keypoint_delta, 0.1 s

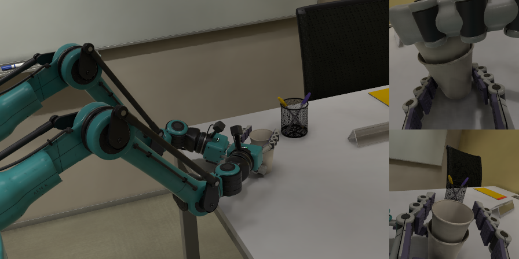R 129 809 1548, 41 0 91, 91 0 -41, 67. L 126 903 1549, 93 31 -20, -21 0 -98, 57. Camera 1679, -3 45 89, 100 7 0

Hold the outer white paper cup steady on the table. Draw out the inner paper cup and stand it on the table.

R499469500505500497497500501 L500499500501500505499500496
